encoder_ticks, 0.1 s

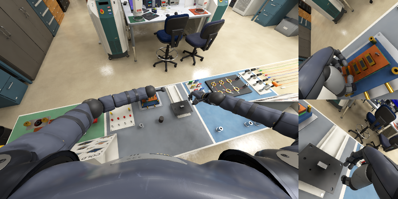R joints 37 67 -71 104 34 -36 47, 489 -318 98, 0 0 -100, 98 21 0, 23, tips 15 28 124, 24 66 126, 6 66 125, -10 40 66, -21 39 59. L joints 49 10 -81 73 18 -82 84, 545 30 53, -13 9 -99, -95 -30 9, 15, tips 18 -26 107, 17 -66 108, 7 -45 62, -10 -43 56, -22 -42 51. Torso joints 889. Base. Head 0 59. Camera 118 0 735, 52 0 -85, -1 -100 0
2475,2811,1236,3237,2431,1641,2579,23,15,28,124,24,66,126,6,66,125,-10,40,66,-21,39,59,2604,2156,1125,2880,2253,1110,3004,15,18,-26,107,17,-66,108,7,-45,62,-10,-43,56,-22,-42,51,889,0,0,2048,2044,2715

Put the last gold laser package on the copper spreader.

2474,2811,1236,3236,2432,1641,2579,23,14,28,124,24,65,125,6,66,125,-10,40,66,-21,39,59,2600,2164,1126,2887,2254,1124,3000,0,17,-34,103,19,-58,104,7,-45,63,-10,-44,55,-21,-42,51,889,0,0,2048,2044,2715
